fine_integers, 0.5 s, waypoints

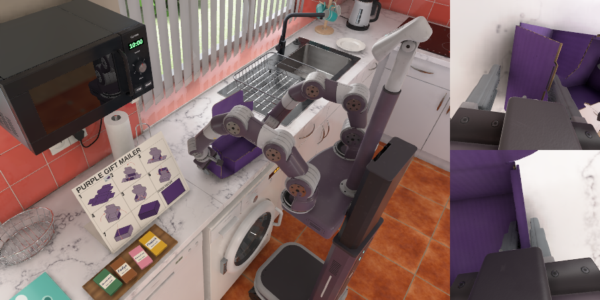R 501 -93 940, 49 -11 -86, -1 -99 13, 19. L 504 207 963, 7 -48 -88, -2 -88 48, 72. Base. Camera -305 1007 2137, 49 -54 -69, -72 -69 2
50066,-9299,93963,29167,345,7732,1852,50382,20710,96339,26412,13,1041,7247,0,0,0

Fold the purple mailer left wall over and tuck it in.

50077,-9359,93589,28991,376,7717,1514,50303,20150,95162,26164,-150,906,7247,5,9,2
